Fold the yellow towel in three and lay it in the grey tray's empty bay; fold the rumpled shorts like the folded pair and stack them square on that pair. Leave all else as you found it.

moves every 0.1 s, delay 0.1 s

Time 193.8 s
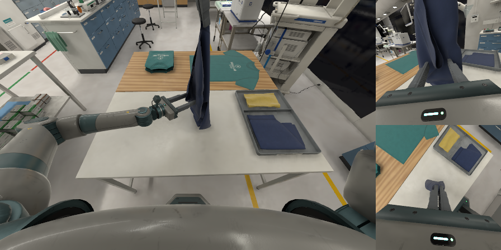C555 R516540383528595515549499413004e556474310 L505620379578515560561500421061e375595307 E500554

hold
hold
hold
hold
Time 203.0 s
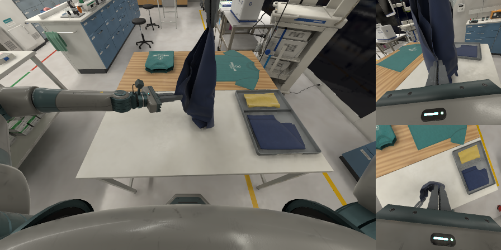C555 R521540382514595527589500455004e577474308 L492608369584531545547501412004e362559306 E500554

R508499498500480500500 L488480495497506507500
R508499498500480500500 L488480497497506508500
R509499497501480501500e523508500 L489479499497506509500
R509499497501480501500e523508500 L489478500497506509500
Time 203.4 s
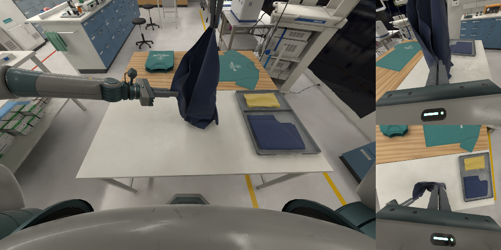C555 R524540382507595530597500477004e586476308 L487601368584539538541501409004e362541306 E500554

R509499497501479501500e522509500 L489477501497506510500
R509499498501479500500e522511502 L489476501497506510500
R508499498501480500500 L489475503497505510500
R509499498501480500500 L489474503497505510500
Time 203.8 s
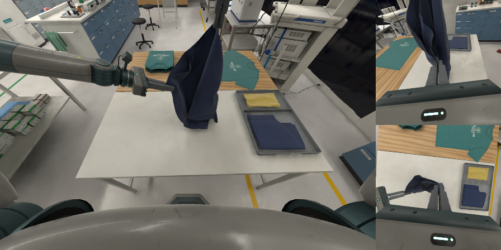C555 R526540381499595531600501502004e594478307 L483594369582549530534501406004e367520305 E500554

R509500497501480500500 L489474504498505510500e527448495
R509500497501480501500 L490473504498506510500
R509500497500480501500 L491473504498506509500e524462495
R508499497500480501500 L491473504497505509500e520470496
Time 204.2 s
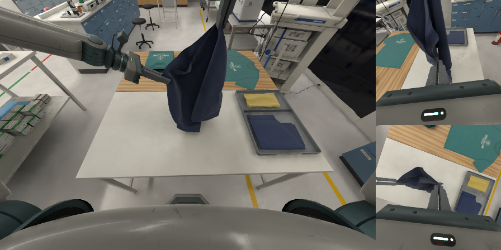C555 R529541381492595531597500525004e602482307 L479585370577559524528502404004e375502303 E500554

R508500497501480500500 L490474504497505510500e517476496
R507500497501480500500 L489475504497505510500e517479497
R507500497501480500500 L490475503497505510500e517481498
R507500497501480500500 L491474503498505509500e515485500
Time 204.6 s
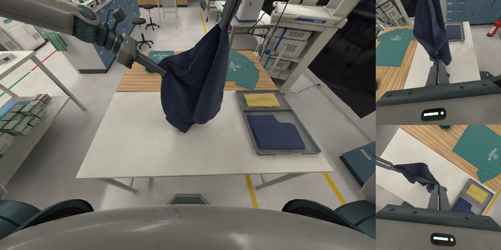C555 R531541381484594529588500547004e608487307 L476577372572568517521501402004e381492300 E500554

R507499497501480500500 L492475503498505509500e512490501
R508500497501480501500 L491475503499505508500e509494502
R507500497500480501500 L491476503499504508500e507496502
R506500497500480501500 L491476503499504508500e506498503
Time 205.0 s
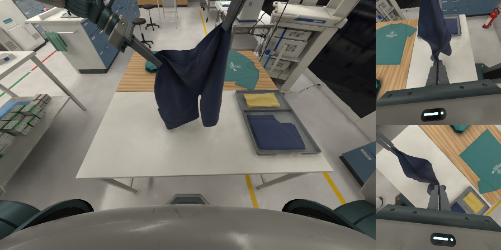C555 R533541380477594525574500567004e613492308 L472568373565575511515501401004e384487299 E500554

R506499496500480501500 L492476503499504508500e506499505
R506500496501480501500 L492477503499504508500e506501506
R506499496501480501500 L492477503500504508500e506502507
R506500496500480501500 L492477502500504508500e507503508
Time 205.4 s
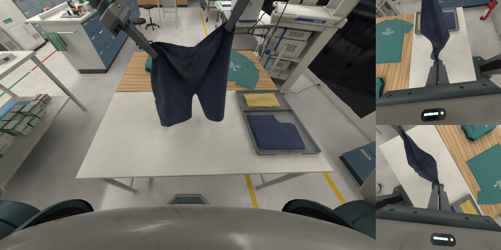C555 R536542379471594519556501583004e617497309 L470561375558581507511501401004e386486300 E500554

R506500496500480500500 L492477502500504508500e507503509
R506500496500480500500 L491477502499504508500e508503510
R506500496501480501500 L492477503499504508500e509504511
R506500497501480501500 L492477503500504508500e511504512
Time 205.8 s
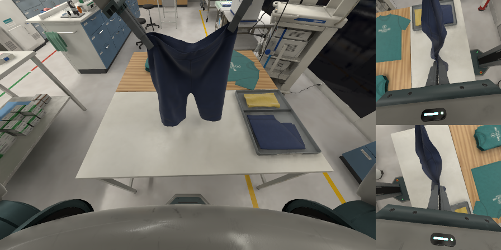C555 R538542379467593512535501594004e618501311 L467553376550587504506501400004e388486301 E500554

R506500496500480501500 L493477503500504508500e511505512
R505499497500482501500 L494479502500504507500e512504512
R504500496500485500500 L495482501499503506500e511503511
R503500497500489500500 L496487500500502504500e508504510
